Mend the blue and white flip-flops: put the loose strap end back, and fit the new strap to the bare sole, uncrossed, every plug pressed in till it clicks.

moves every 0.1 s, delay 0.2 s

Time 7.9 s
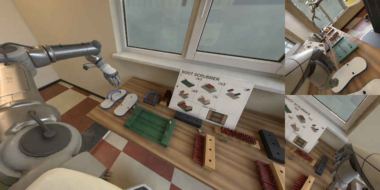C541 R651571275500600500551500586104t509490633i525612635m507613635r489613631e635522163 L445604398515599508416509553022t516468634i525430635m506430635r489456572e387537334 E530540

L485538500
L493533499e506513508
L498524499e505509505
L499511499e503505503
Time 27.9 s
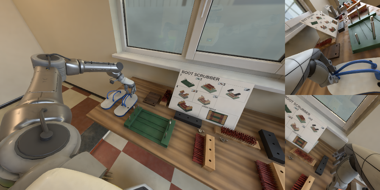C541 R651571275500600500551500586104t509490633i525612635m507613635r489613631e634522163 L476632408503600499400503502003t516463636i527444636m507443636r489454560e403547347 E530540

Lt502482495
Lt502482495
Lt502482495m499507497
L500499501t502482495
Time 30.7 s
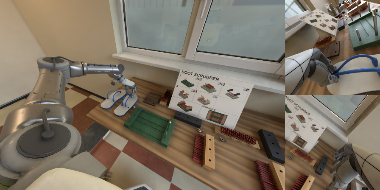C540 R651571275500600500551500586104t509490633i525612635m507613635r489613631e635523164 L477635410503600500400503502000t516462636i528444636m507447634r489454560e405551350 E530540

Lt503476492i495512496m499506497
L500505498t503474491i495513495m499507497
L499502498t503474490
L499502498t503473490
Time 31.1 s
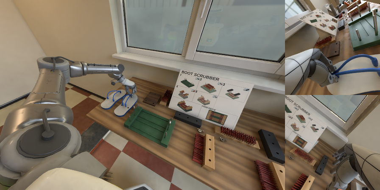C540 R651571275500600500551500586104t509490633i525612635m507613635r489613631e635523164 L477635410503600500400503502000t516462636i528445636m506448634r489454560e405551349 E530540

L500503497t503473490i494512495m500506496
L500505497t503473490
L500509497t503473490
L500512498t503473490
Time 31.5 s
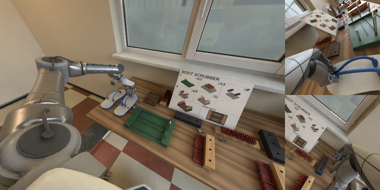C541 R651571275500600500551500586104t509490633i525612635m507613635r489613631e635523164 L477635410503600500400503502000t516462636i527445636m506449633r489454560e404550349 E530540

L500515498t503473490i496513495e505506502
L500516499t503473490e506506504
L500516499t503473490
Lt503473490
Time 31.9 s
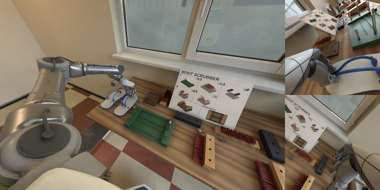C540 R651571275500600500551500586104t509490633i525612635m507613635r489613631e635523164 L477637410503600500400503502000t516462636i527445636m506449633r489454560e405551350 E530540

L500515499t503473490
Lt503473490
L499514499t503473491
L499510499t503473491
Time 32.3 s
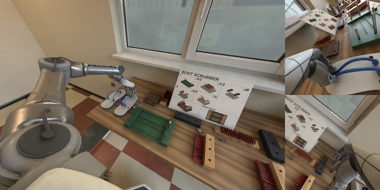C540 R651571275500600500551500586104t509490633i525612635m507613635r489613631e635524165 L477637410503600500400503502000t516462635i527446636m506449633r489454560e405551350 E530540

L499505499t503473491
L499504498t503473490
Lt503473490
Lt503473490
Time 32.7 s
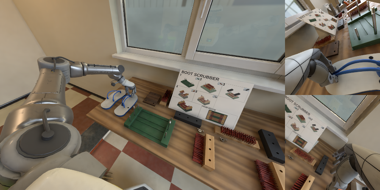C540 R651571275500600500551500586104t509490633i525612635m507613635r489613631e635523164 L477637410503600500400503502000t516462636i527445636m506449633r489454560e405550349 E530540

L500505499t503473490
Lt503473490
Lt503474490i495512495
L500502499t502480493i497507497m500501499r500501502
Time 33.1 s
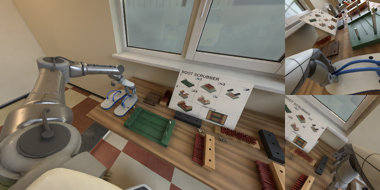C540 R651571275500600500551500586104t509490633i525612635m507613635r489613631e635523164 L477637410503600500400503502000t516462636i527445636m506449633r489454560e405551349 E530540

L500500499t500494497i499497499m501490501r500501506
L500500499t499505498i499488500m501486501r500503510
R499499498 L500498499t499507499i499487500m501484502
L500488498t498509500i499487499m501484503r500501505
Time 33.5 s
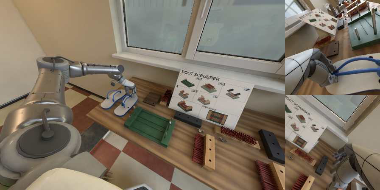C541 R651571275500600500551500586104t509490633i525612635m507613635r489613631e634523163 L477637409503600500400503502004t517460634i527439637m506442633r489456566e404550349 E530540

L499477498t499504501i499494499m500492502
L497467495t500501500i499500499m500499500
L495462491500502500500e491479492
L492470487501508499500
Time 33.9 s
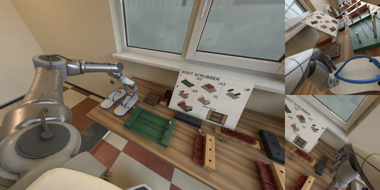C541 R651571275500600500551500586104t509490633i525612635m507613635r489613631e634523163 L476629408503600500400503502024t515469634i526428635m507428636r489457571e402546347 E530540

L491482485502514498500
L489492482503518498500
L486497478503519498500
L484499475502519497500
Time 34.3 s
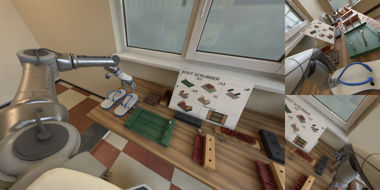C541 R651571275500600500551500586104t509490633i525612635m507613635r489613631e635523163 L473619402506600503402505520022t515468634i525430635m507430635r489457571e397541343 E530540

L484499475502519497500
L485500475502519498500
L485501476502519498500
L487501479502518498500
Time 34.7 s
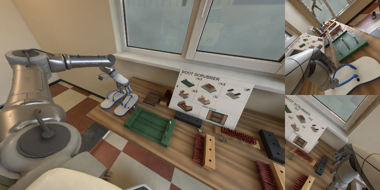C541 R651571275500600500551500586104t509490633i525612635m507613635r489613631e635523163 L466619392510599505412507546022t515468634i525430635m507430635r489457571e392541339 E530540

L489503482502517498500
L492507486501511499500e500500500
L494510490500505500500
L497507494
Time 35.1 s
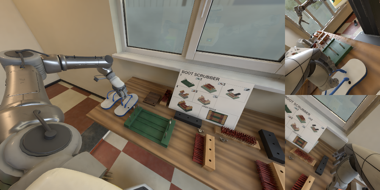C541 R651571275500600500551500586104t509490633i525612635m507613635r489613631e635523163 L462621385514599506425507565022t515468634i525430635m507430635r489457571e390540337 E530540

L499502497500500500500
hold
hold
L498500502497500497500
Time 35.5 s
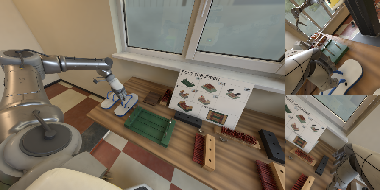C541 R651571275500600500551500586104t509490633i525612635m507613635r489613631e635523163 L461622383514599506425507566022t515468634i525430635m507430635r489457571e390540337 E530540

L495500505493501494500
L493502507490501491500
L493502509488501489500
L494504508488501490500
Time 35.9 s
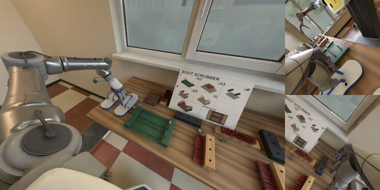C541 R651571275500600500551500586104t509490633i525612635m507613635r489613631e635523163 L459623386524597494427522565022t515468634i525430635m507430635r489457571e392544339 E530540

L496506505491502491500
Re502504500 L499513500495501495500e508522507
L502519496498500499500
L503521494
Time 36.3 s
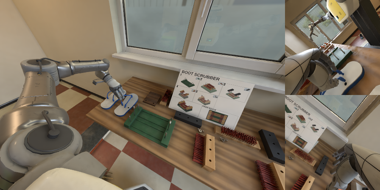C541 R651571275500600500551500586104t509490633i525612635m507613635r489613631e635523163 L459626387534593483432536563022t515469634i525430635m507430635r489457571e396553343 E530540

L504517495e501517500
L502510497
hold
hold
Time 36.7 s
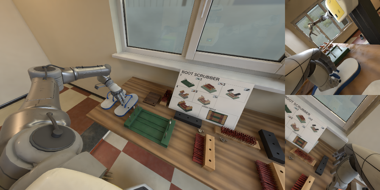C541 R651571275500600500551500586104t509490633i525612635m507613635r489613631e635523163 L460634385534593483431537563022t515469634i525430635m507430635r489457571e396559343 E530540

hold
Lt500497500i500503500m500503500
L500499499t501496500i500504500m500505500
Lt501496500i500504500m500505500
Lt501496500i500504500m500505500
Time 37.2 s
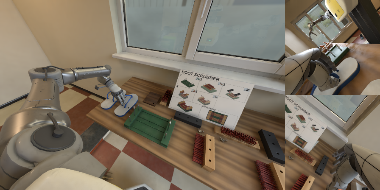C541 R651571275500600500551500586104t509490633i525612635m507613635r489613631e635523163 L460634385534593483431536563017t516466634i525433635m507433635r489457571e396559343 E530540

Li500504500m500505500
Lt501497500i500505500m500505500
Lt501497500i500505500m500505500
Lt501496500i500505500m500505500
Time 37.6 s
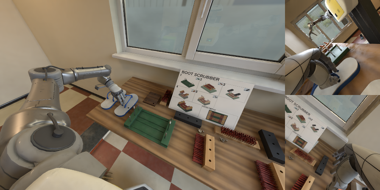C541 R651571275500600500551500586104t509490633i525612635m507613635r489613631e635523163 L460634385533593483431536563008t516462634i525438635m507439635r489457571e396559343 E530540

Lt500501500i500505500m500500499
Lt500495498i499502499m499503498
Lt501488496i499503498m499505497r500500497
Lt501487496
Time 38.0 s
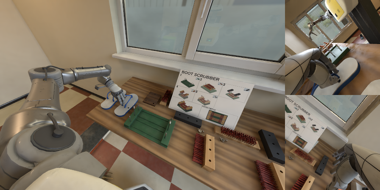C541 R651571275500600500551500586104t509490633i525612635m507613635r489613631e635523163 L460634385534593483431536563006t516463634i526442636m507441635r489457571e396559343 E530540

Lt501489497i499504498r500500497
Lt501490497i499505498r500500497
L500498499501500500500t500491497r500500497
L500495499502501501500t500491497r500500497
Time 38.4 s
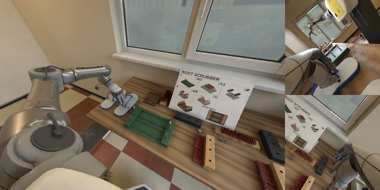C541 R651571275500600500551500586104t509490633i525612635m507613635r489613631e635523163 L460634385533593483431536563003t517460634i526440635m506441635r489457567e396559343 E530540

L500494499505502504500t500491497r500499497
L500496499508504506500t500491497r500499497
L500497499511505508500t500491497r500499497
L500498498513505509500t500491497
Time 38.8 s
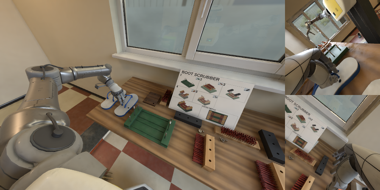C541 R651571275500600500551500586104t509490633i525612635m507613635r489613631e635523163 L460633386528595488432529567003t517460634i526440635m506441635r489456563e395556342 E530540

L501498498511504508500t500489497i498506498m500505498r500499498
L500498499508503506500t500488496i498507498m500506498
L500499499505502504500t500489497i499506498m500505498r500498499
Lt500491497
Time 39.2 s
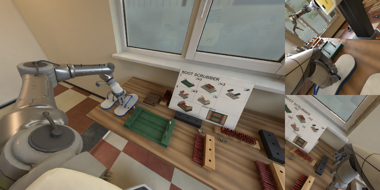C541 R651571275500600500551500586104t509490633i525612635m507613635r489613631e635523163 L459633386517599502434510575003t517460634i525440635m507441635r489455561e393551341 E530540

Lt500491497
Lt500491497i498505498
Lt500490497m500504498
L499499499t500490497
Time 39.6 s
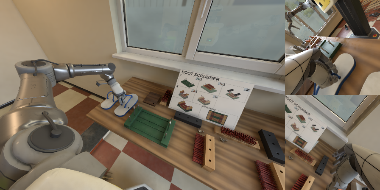C541 R651571275500600500551500586104t509490633i525612635m507613635r489613631e635523163 L459633386515599504434507575003t517461634i526441635m507442635r489453560e393551340 E530540

L498500499t500490497i499505498
L499501499t500490497
L501503499t500490497
L502504499t500490497
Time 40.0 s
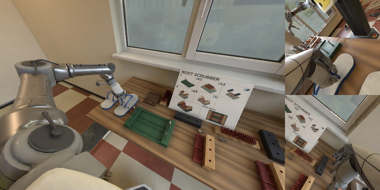C541 R651571275500600500551500586104t509490633i525612635m507613635r489613631e635523163 L459633386515599504434507575003t517461634i525441635m507441635r489453560e392551340 E530540

L501505499t500490497
L500506499t500490497
L500509499t500489496
L500511499t500488496i499506498m499505498
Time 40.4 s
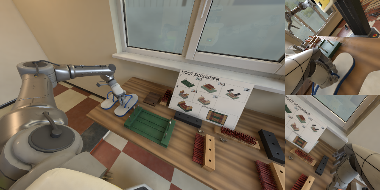C541 R651571275500600500551500586104t509490633i525612635m507613635r489613631e635523163 L459635386515599504434507575003t517461634i525441635m507442635r489453560e393552341 E530540

L500513500t500487496i499507498m499506498
L500514500t500486495
L500512499t500487495i498507497
L500509499t501487496m500506497
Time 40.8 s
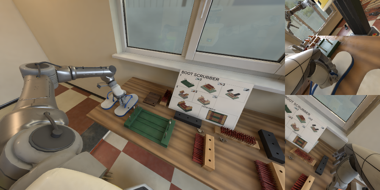C540 R651572275500600500551500586104t509490633i525612635m507613635r489613631e635524164 L460638387515599504434507575002t517460633i526441635m506442635r489453560e394554342 E530540

Lt501487496
L499505499t501487496
L499501498t501487496
L499499498500500500500t501487496i498507498e501496501
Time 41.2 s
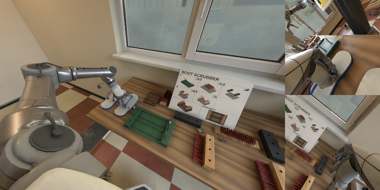C540 R651572275500600500551500586104t509490633i525612635m507613635r489613631e635524164 L460638387515599504434507575002t517459633i526441635m507442635r489453560e394554342 E530540

L500499499t501486496
L500499499t501486496
Lt501487495
Lt501487495
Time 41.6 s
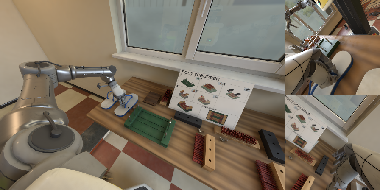C541 R651571275500600500551500586104t509490633i525612635m507613635r489613631e635523163 L459637386515599504434507575002t517459634i526440635m507442635r489453560e394553341 E530540

Lt500493498i499504499m500503499
L500499499t500500501i500501500m500501500
Li500499500m500499500
L500499499t500501500
L500494499i500499499m500499499
L500484499t500501499i500499499m500498499
L499473499t499505500i500495500m500494500
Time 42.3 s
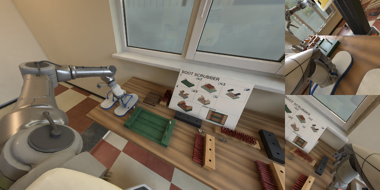C541 R651571275500600500551500586104t509490633i525612635m507613635r489613631e635523163 L460636386515599504434507575006t517461634i526439636m507440635r489453560e393552341 E530540

L500466499t498509500i500491500m500489500r500502505
L503469498500499501500t499507500i499492500m500491500r500501505
L506479497499497504500t500503500i500496500m500496500r500501506
L510489496498493507500r500501506
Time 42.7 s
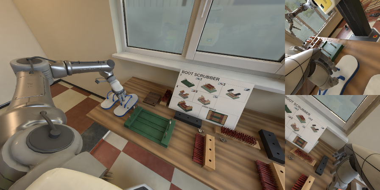C541 R651571275500600500551500586104t509490633i525612635m507613635r489613631e635523163 L460624386514599505434506575022t515469634i526431635m507430635r489455564e391547339 E530540

L514496494498490510500t500499500i500501500
L516499493498489512500r500501504
L517501493498488513500r500501502
L517502493498488512500
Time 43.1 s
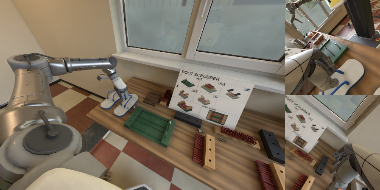C541 R651571275500600500551500586104t509490633i525612635m507613635r489613631e635523163 L465622384500600503424498565022t515469634i526430635m507430635r489456570e393545340 E530540

L517503493498489511500e513500510
L514502494498490510500e514497510
L510501496499493508500e510500507
L506500497499496504500e506501504
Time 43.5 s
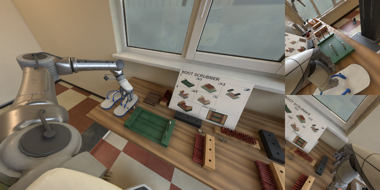C541 R651571275500600500551500586104t509490633i525612635m507613635r489613631e635523163 L471623381482598498416486552022t515468634i525431635m507430635r489457571e398544344 E530540

L502499498500498501500e503500502
Le501502501
hold
hold
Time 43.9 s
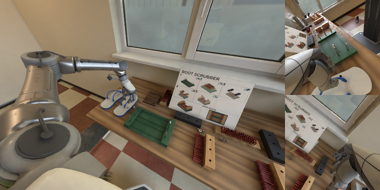C541 R651571275500600500551500586104t509490633i525612635m507613635r489613631e635523163 L472623380478598496414483549022t515468634i525431635m507430635r489457571e399544345 E530540

hold
L497506498
L494513497
L492517496501501501500
L492517496
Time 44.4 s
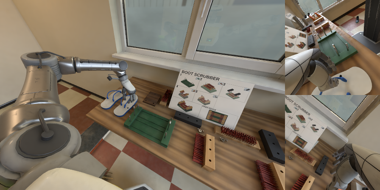C541 R651571275500600500551500586104t509490633i525612635m507613635r489613631e635523163 L472625380478598496414483549022t515468634i525431635m507430635r489457571e399546345 E530540

L493515496
L495512497
L497506498
hold
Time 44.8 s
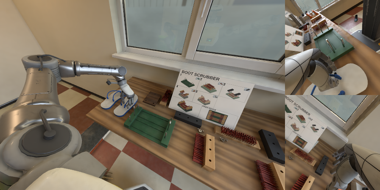C541 R651571275500600500551500586104t509490633i525612635m507613635r489613631e635523163 L469632379478597497415482549022t515468634i525431635m507430635r489457571e398548344 E530540

L499500499
hold
hold
hold
hold
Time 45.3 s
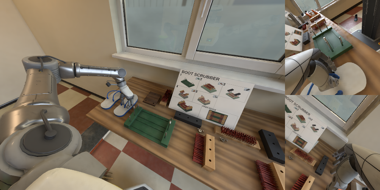C541 R651571275500600500551500586104t509490633i525612635m507613635r489613631e635523163 L468634379478597497415482549022t515468634i525431635m507430635r489457571e398548344 E530540

L499499500
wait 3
Lt500497500i500503500m500503500
Lt501496500i500504500m500505500
Li500504500
Lt501496500i500504500m500505500
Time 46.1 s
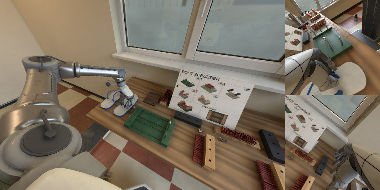C541 R651571275500600500551500586104t509490633i525612635m507613635r489613631e635523163 L468633379478597497415482549019t516467634i526432635m507432635r489457571e398548344 E530540

Li500504500m500505500
Lt500497500i500505500m500505500
Lt500497500i500505500m500505500
Lt501496500i500505500m500505500
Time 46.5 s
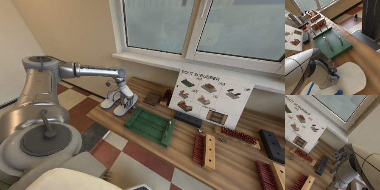C541 R651571275500600500551500586104t509490633i525612635m507613635r489613631e635523163 L468633379478597497415482549009t516463634i526437635m507438635r489457571e398548344 E530540

Lt500501500i500505500m500500499
Lt500496499i499502499m500502499
Lt501489496i499503498m500504497r500500497
Lt502484495i499504498m500506498
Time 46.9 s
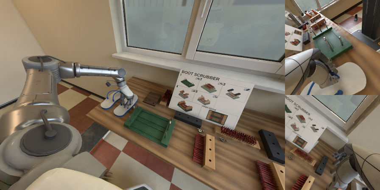C541 R651571275500600500551500586104t509490633i525612635m507613635r489613631e635523163 L468633379478597497415482549006t516463635i526442636m507441635r489457571e397548344 E530540

Lt501488496i499504498m500505498r500500497
Lt501490497i499505498r500500497
L500498499501500500500t501490497i498506498m499506497r500500497
L500495499501499499500t501490497r500500497
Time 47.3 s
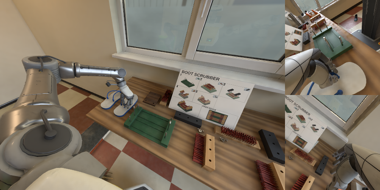C541 R651571275500600500551500586104t509490633i525612635m507613635r489613631e635523163 L468634379478597497415482549003t517460634i526441635m507441635r489457568e398548344 E530540

L501494498502497495500t501489497r500499497
L502496497504496492500t501489496m500506497r500499497
L502499497505495489500t501488496r500499497
L502500497506494486500t501487496i499507497m500507497r500499497
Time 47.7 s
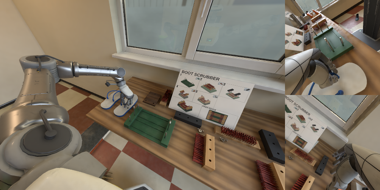C541 R651571275500600500551500586104t509490633i525612635m507613635r489613631e635523163 L469632378482598499413484547003t517460634i525441636m506441635r489456564e394546342 E530540

L502500497506493486500t501486495i499508497
L502500496506493487500t501486495r500499499
L502500496505495489500t501485495i498507497r500499499
L501500498503496491500t501486495m499508496
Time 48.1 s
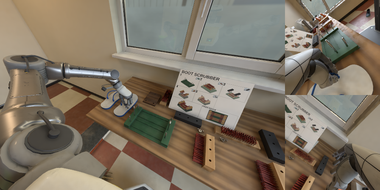C541 R651571275500600500551500586104t509490633i525612635m507613635r489613631e635523163 L471632378500600507407497537003t517460634i526441635m507441635r489455561e388544335 E530540

L501499499502498494500t501486495
L500499499t501486495
Lt501486495
Lt501486495
